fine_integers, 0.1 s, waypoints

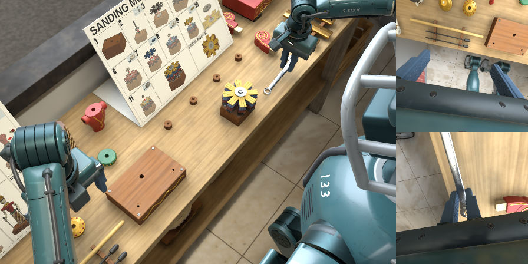R 411 -379 54, 0 0 -100, 100 5 0, 14. L 442 332 254, 0 0 -100, 0 -100 0, 110. Base. Camera 93 438 952, 34 -44 -83, -77 -63 2
41094,-37949,5389,21666,22742,-49,1378,44169,33193,25379,31414,4,2,11000,0,0,0

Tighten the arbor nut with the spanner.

40784,-38202,1989,21982,22452,-76,21,44136,33168,25366,31416,4,-3,11000,-15,5,-2
